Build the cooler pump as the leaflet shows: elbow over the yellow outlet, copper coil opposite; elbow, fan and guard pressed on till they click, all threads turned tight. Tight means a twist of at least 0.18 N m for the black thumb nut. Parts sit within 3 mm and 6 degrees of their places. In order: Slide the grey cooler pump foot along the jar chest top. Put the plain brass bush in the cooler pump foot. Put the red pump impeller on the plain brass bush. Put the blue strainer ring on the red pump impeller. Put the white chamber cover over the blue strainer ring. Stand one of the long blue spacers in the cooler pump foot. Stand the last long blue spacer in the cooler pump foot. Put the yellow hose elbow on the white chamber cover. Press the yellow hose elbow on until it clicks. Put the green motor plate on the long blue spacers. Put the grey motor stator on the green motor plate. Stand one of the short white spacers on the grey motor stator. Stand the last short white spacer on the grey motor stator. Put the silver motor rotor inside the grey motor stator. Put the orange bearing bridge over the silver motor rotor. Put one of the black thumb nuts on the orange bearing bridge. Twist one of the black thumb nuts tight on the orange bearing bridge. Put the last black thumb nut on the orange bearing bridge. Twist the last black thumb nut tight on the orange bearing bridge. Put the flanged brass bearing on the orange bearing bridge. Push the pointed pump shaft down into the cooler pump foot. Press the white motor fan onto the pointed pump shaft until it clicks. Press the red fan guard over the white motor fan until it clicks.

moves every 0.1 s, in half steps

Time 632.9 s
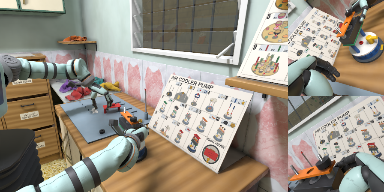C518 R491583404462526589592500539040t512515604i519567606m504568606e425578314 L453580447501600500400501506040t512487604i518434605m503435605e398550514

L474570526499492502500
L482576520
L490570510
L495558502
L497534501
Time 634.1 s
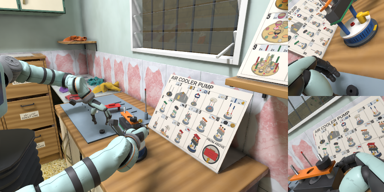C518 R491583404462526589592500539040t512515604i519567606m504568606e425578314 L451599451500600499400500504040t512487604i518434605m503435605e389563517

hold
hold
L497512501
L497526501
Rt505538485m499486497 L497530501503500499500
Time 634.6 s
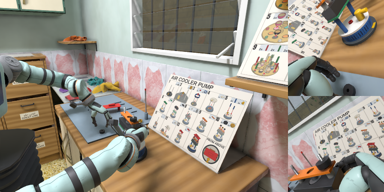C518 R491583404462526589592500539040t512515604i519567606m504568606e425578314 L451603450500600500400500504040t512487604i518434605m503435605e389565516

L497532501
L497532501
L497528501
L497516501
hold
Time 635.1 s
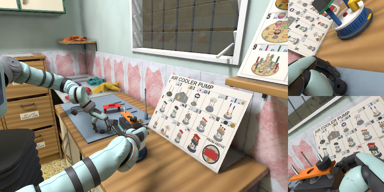C518 R491583404462526589592500539040t512515604i518567606m502568606e425578314 L451610450500600501400500504040t512487604i518434605m503435605e387569515

hold
Lt500497501i500503500m501503500
Lt500495501i500505500m501505500
Lt500495500i500505500m500505500
Lt500495500i500505500m500505500
Lt500495500i500505500m500505500
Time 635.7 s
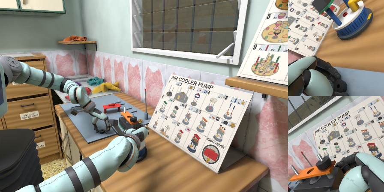C518 R491583404462526589592500539040t512515604i518567606m502568606e425578314 L451610450500600501400500504028t513481605i518440605m503441605e387569515

Lt500496500i500505500m500505500
Lt500495500i500505500m500505500
Lt500495500i500505500m500505500
Lt500500499i500506500m500500499
Lt500496499i500502499m500502499
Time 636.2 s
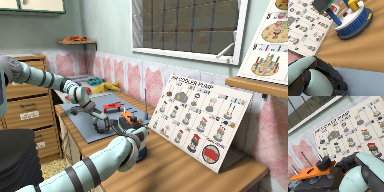C518 R491583404462526589592500539040t512515604i518567606m502568606e425578314 L451610450500600501400500504021t513479605i518446606m503445605e387569515

Lt501491497i500504498m500503498
Lt501488497
Lt501491498
hold
Lt500493499
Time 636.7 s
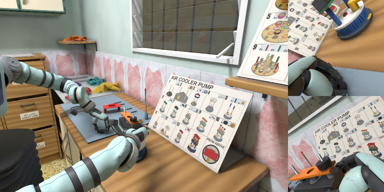C518 R491583404462526589592500539040t512515604i518567606m502568606e425578314 L451610451500600501400500504020t513477604i518446605m503445605e387569515

hold
hold
L502472497
L507446492
L520430481500492500500
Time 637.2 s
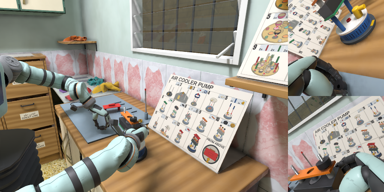C518 R491583404462526589592500539040t512515604i518567606m502568606e425578314 L452603449500600501400500503020t513478605i518446605m503445605e389567515

L534422469500482500500
L543420460500478500500
L545420457500478500500
L545420457498478499500
L544418458499480497500
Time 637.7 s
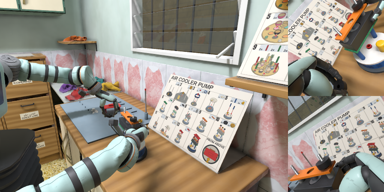C518 R491583404462526589592500539040t512515604i518567606m502568606e425578314 L465582438500600500402500482020t513477605i518446605m503445605e407555502

L544418458501480498500t500491498i499505499
L544420458500478500500t500490497m500504499
L544420458498478499500t500489497i499506499
L544422458499478497500i500506498
L538438464501480498500i500507498
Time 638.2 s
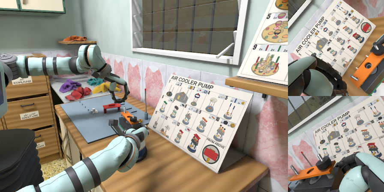C518 R491583404462526589592500539040t512515604i518567606m502568606e425578314 L478561426499600500407499462019t513477604i518446605m503444605e420536483

L533462470501482498500
L520500481e508508461
L507530492
L500526500498500499500
hold
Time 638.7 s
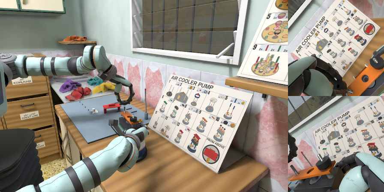C518 R491583404462526589592500539040t512515604i518567606m502568606e425578314 L482563422499600500410499457019t513477604i518446605m503445605e422536474

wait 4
L495498504
hold
hold
hold
L497502501
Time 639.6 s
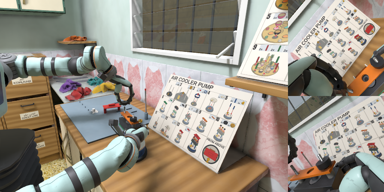C518 R491583404462526589592500539040t512515604i518567606m502568606e425578314 L482563422500600500410500457019t513477604i518446605m503445605e422536474

L496508500
L496510500t499490497m501505498
L497510501
hold
hold
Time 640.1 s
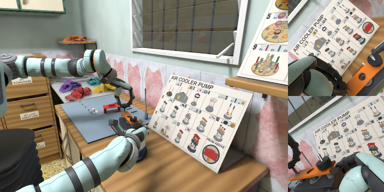C518 R491583404462526589592500539040t512515604i518567606m502568606e425578314 L482566422500600500410500457019t512477604i518446605m504445605e422538474

hold
L496506503
L496516503
L496518503
L496514503501506498500
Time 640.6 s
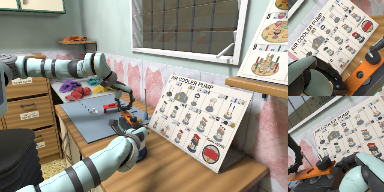C518 R491583404462526589592500539040t512515604i518567606m502568606e425578314 L482569422500600500410500457019t512477604i518446605m504445605e422540475

L495508502500538500500
L495500502497572501500
L494498503498588499500
L494498503499586497500t501493498i500504499m500504499
L496498503500554500500t500498500i500502500m500501500
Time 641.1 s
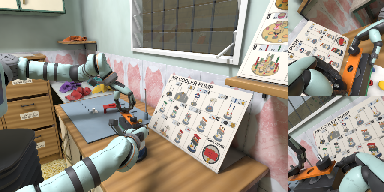C518 R491583404462526589592500539040t512515604i518567606m502568606e425578314 L482571422500600500401500517019t513477604i518446605m504445605e418548485

L496498503500518500500t500501500i500499500m500499500
Lt499501500i500499500m500498500
Rt505538484m501486497 Lt499502500i500498500m500498500
Lt499502500i500498500m500497500
Lt499506500i500493500m500495500
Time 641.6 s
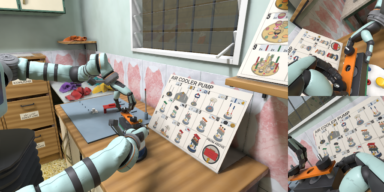C518 R491583404462526589592500539040t512515604i518567606m503568606e425578314 L482571422500600500403500524025t513480604i518443605m504441605e417548486

Lt500511500i500488500m500489500
Lt500515500i500484500m500485500
Lt500513500i500487500m500487500
hold
hold
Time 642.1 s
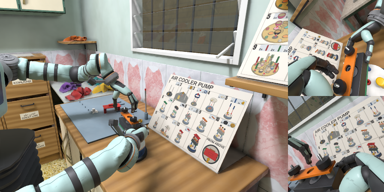C518 R491583404462526589592500539040t512515604i518567606m503568606e425578314 L482571422500600500403500524059t512496604i518425606m504425605e417548486

hold
hold
L502496501
L519500499
L532502500
L532500509
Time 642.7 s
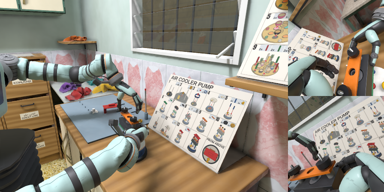C518 R491583404462526589592500539040t512515604i518567606m503568606e425578314 L487572422499600500403499524061t513498604i518425606m504425605e418548483

L522498517
L523496515
L527496506t499494501
L524498490t501493501
L516498479t502493501
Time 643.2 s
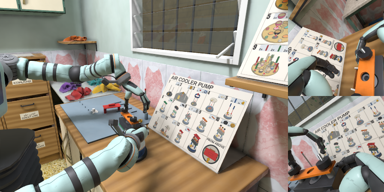C518 R491583404462526589592500539040t512515604i518567606m503568606e425578314 L493572423499600500403499525063t509500604i518425606m504425605e420547479

L504496472t505493501
L492496470
L479498477t508499500
L469498485t508503500
L466498499t506507500
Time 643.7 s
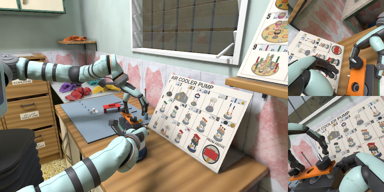C518 R491583404462526589592500539040t512515604i519567606m503568606e425578314 L491571417500600500403500524051t516488605i518425606m504425605e420547476

L468498512t503509500
L477498524t499510499
L488496530t496509499
L500496532t494508499
L512496527t492505499
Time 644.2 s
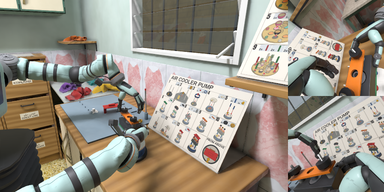C518 R491583404462526589592500539040t512515604i519567606m503568606e425578314 L488572422500600500403500524064t520501604i518425606m504425605e418548482

L520498518t491500500
L527496506t491497500
L525496491t494494500
L516496479t498493500
L505496475t502493501
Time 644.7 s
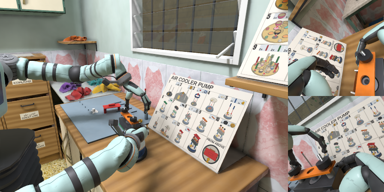C518 R491583404462526589592500539040t512515604i519567606m503568606e425578314 L494572421500600500403500525061t505499603i518425606m504425605e420547478

L493496471t505495501
L480496475t508497501
L469498482t511501501
L465500496t511507501
L466500511t508512501
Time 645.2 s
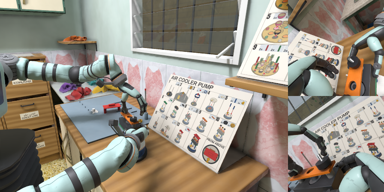C518 R491584404462526589592500539040t512515604i519567606m503568606e425578314 L489572417500600500403500525051t516488605i518425606m504425605e420547477

L476498526t503513500
L487496532t499512499
L500498532t496509499
L512498527t494506499
L520496518t493501500
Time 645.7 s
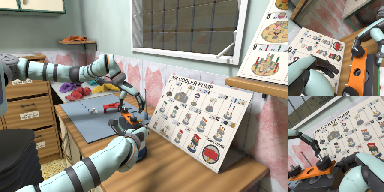C518 R491583404463526589592500539040t512515604i519567606m503568606e425578314 L489572423500600500403500524068t519505604i518425606m504425605e418548482

L525496505t492497500
L525496491t493494501
L518496480t497492501
L506496473t502491501
Rt506538484 L492496470t505491501
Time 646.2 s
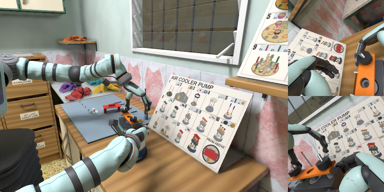C518 R491583404462526589592500539040t512515604i519567606m503568606e425578314 L494572420500600500403500525061t502499603i518425606m504425605e420546477

L479496472t510493501
L471498479t514497501
L464500494t515504502
L465500510t512510501
L475498525t507513500
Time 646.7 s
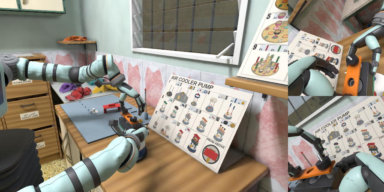C518 R491584404462526589592500539040t513515604i519567606m503568606e425578314 L488571418500600500403500525053t519490605i518425606m504425605e420548479

L487498532t501512500
L501498531t498510500
L513498526
L521496516t495502500
L526496508t494497500
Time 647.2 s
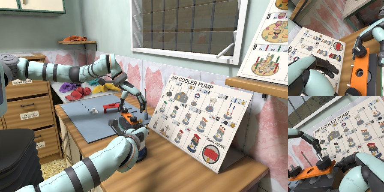C518 R491583404463526589592500539040t513515604i519567606m503568606e425578314 L491572424500600500403500524071t520509603i518425606m504425605e419548482

L525496493t493492501
L521496480t493488501
L509496468t499487501
L494496467t503489501
L479496472t510491501
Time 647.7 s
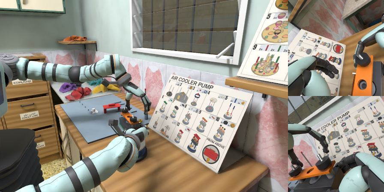C518 R491584404463526589592500539040t513515604i519567606m503567606e425578314 L494572420500600501403500525060t499497602i518425606m504425605e420547476

L469496478t514494502
L466496488t516500502
L465498501t517508502
L472500517t517516502
L483500527t514523502
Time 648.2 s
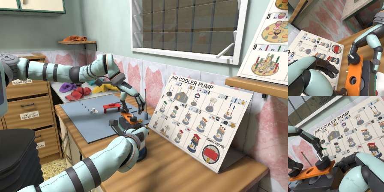C518 R491584404462526589592500539040t513515604i519566606m503567606e425578314 L488571419500600500403500525037t517475602i518425606m504425605e419548480

R496496500500500500500 L494502531t510529501
L505502528t503534500
L514502520t497537499
L519504511t492537498
L517504498t489536496
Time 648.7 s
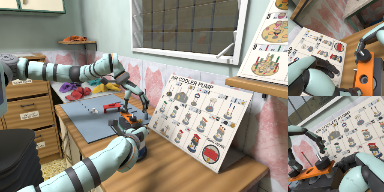C518 R490584404462526589592500539040t513515604i519567606m504567606e425579314 L493571422499600499403499523055t535493603i518425606m504425605e419547480

L511502488t483532495
L502500480t482527494
L489498475t484520494
L465498476t486514495
L446496486t485508496
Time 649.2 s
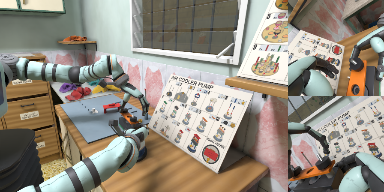C518 R490584404462526589592500539040t513515604i519567606m503567606e425579314 L491572416500600500403500524078t515516600i518425606m504425605e421547475

L442496518t491491502
L449496545t498485504
R496496503 L469498538t502485504
Lt503489502
Lt502494501
